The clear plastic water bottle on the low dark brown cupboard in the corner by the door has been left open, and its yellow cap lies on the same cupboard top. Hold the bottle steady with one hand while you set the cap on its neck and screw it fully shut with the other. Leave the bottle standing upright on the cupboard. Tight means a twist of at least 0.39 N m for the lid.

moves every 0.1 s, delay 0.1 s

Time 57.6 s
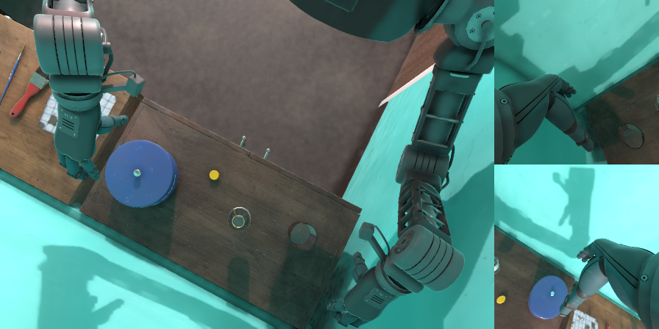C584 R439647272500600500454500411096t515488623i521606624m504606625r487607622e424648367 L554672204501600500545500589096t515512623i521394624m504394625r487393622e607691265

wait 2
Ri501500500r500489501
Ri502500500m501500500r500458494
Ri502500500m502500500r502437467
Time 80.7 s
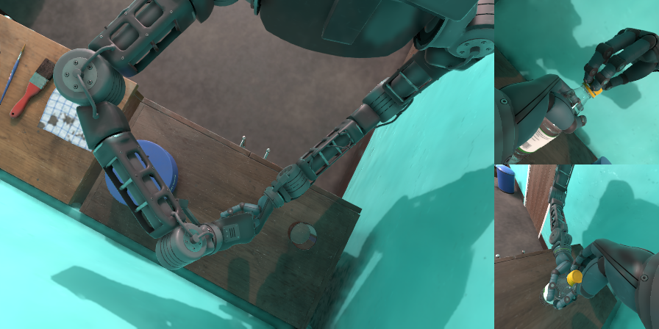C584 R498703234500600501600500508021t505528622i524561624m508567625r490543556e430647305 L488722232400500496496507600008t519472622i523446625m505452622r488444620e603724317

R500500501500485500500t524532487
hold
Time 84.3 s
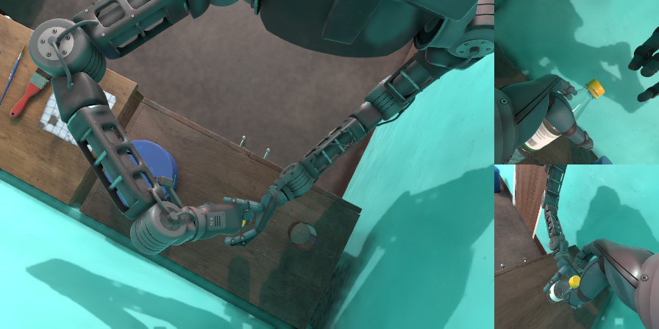C584 R492688241499600501600501505069t515505624i524589625m506589625r490541566e423641314 L491722233400500495495506600095t515510623i523398625m505402626r488403623e606725319

R497496504 L533492503
R499498502 L534491503
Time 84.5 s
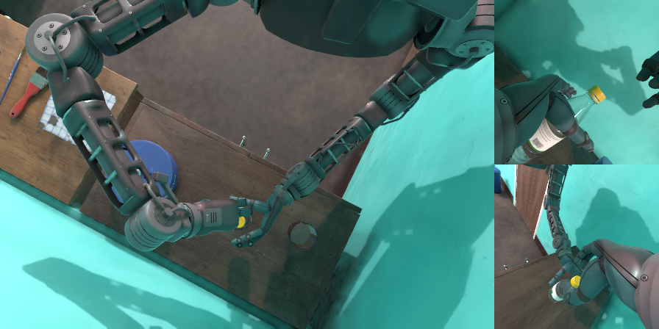C584 R490686243499600501600501505069t515505624i524589625m506589625r490541566e422641315 L496721233400500495495506600096t515512623i521397625m504394625r488396622e610725320

L532492502
L526493502
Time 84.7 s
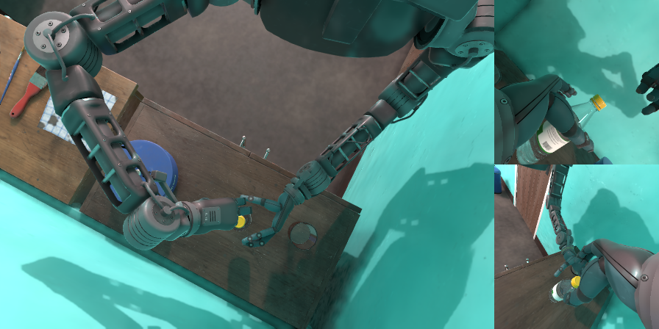C584 R490686243499600501600501505069t515505624i524589625m506589625r490541566e422641316 L504719234400500495495506600096t515512623i521398625m504394625r488393622e617725321

L520495502
L514496501
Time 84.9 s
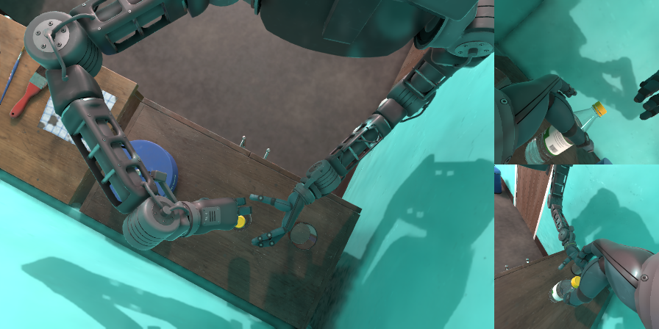C584 R489686243499600501600501505069t515505624i524589625m506589625r490541566e422641316 L510717234400500495495506600096t515512623i521398626m504394625r488393622e623725322

L509498500
hold
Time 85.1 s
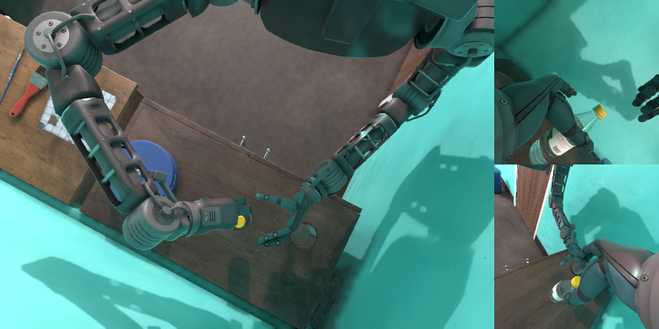C584 R489686243499600501600501505069t515505624i524589625m506589625r490541566e422641316 L513717234400500495495506600096t515512623i521398626m504394625r488393622e626724322

hold
hold
